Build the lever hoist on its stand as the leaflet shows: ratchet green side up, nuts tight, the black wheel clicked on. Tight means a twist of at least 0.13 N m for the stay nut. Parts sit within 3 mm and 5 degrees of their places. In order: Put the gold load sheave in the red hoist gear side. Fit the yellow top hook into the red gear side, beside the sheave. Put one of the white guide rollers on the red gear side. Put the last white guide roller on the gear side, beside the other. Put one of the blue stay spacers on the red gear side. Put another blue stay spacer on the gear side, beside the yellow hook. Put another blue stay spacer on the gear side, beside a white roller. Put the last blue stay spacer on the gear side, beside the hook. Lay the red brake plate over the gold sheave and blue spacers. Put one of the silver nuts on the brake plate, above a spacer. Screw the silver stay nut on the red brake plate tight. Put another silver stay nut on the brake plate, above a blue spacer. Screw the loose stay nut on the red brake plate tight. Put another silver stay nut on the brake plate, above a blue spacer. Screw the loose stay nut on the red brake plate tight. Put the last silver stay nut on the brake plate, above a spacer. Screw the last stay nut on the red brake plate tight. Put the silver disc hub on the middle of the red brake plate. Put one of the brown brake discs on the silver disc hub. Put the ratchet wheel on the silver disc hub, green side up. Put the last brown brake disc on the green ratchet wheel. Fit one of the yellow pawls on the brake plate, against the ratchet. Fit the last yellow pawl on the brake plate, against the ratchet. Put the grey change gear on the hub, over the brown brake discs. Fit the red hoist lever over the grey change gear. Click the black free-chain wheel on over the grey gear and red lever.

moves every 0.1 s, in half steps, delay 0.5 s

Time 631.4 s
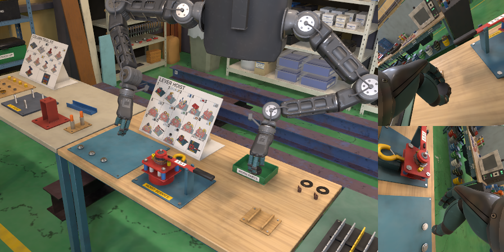C528 R428696609462591516514523404057t515511624i523583626m507583626r490540566e421588691 L562708557500600500547500588035t515479624i524431625m507428625r490458556e663633572

L390476527500536500500e407514471
L392476528500536502500e405508471
L392478526500536502500e403502475
L392482528502534502500e400502481
R500498500 L390482529500532500500e396496486
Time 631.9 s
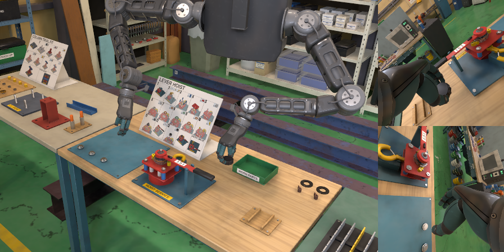C528 R428696609462591516514523404057t515511624i523583626m507583626r490540566e421588691 L535702564501600500573499568035t515479624i524431625m507428625r490458556e645641564

L390484529500530500500e395494492
L392486528500528502500e398490500
L398490526500524502500e402488505
L408492525500520502500
L418496522500516500500
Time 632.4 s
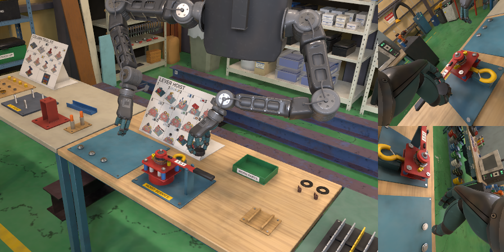C528 R428696609462591516514523404057t515511624i523583626m506583626r490540566e421588691 L507697571501600500590499543035t515479624i524431625m507428625r490458556e620643557

L435504516500512500500
L449510513500510502500
L471516509
L484518504
L496514500500500500500
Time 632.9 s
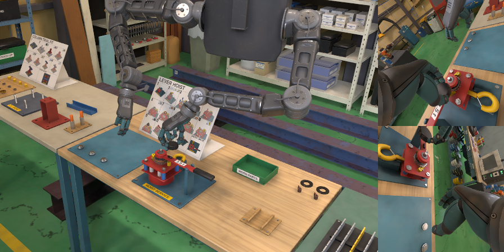C528 R428696609462591516514523404057t515511624i523583626m506583626r490540566e421588691 L482694577501600500597499523035t515479624i524431625m507428625r490458556e595641557

hold
hold
hold
hold
L500502500
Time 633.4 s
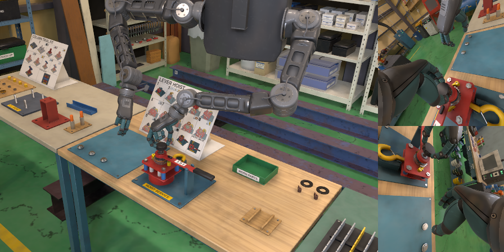C528 R428696609462591516514523404057t515511624i523583626m507583626r490540566e421588691 L473697579501600500599499517035t515479624i524431625m507428625r490458556e585640561

L500502502498500500500
L500504504
L498504504
L498506502
L500506502498500502500
L500508502
L502510500
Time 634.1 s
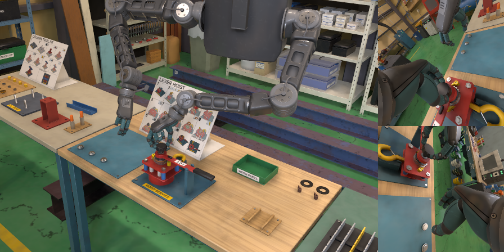C528 R428696609462591516514523404057t515511624i523583626m506583626r490540566e421588691 L473698580500600499599500517035t515479624i524431625m507428625r490458556e584641561

L500512498
L500512500
L500510500
L500510500
L500510500
